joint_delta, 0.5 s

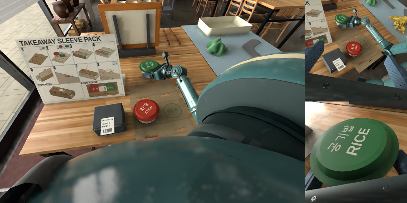R joints 5 19 20 94 -128 49 -37, 559 -404 52, 90 16 -41, 17 -99 0, 99. L joints 77 44 -19 138 -74 82 27, 280 71 448, 29 -82 -49, -94 -33 0, 110. Torso joints 386. Base. Head -39 52. Camera 88 -47 507, 48 -38 -79, -62 -78 0

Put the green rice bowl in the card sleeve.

R269497587695670538413490 L500501501501500500501500 B500500500
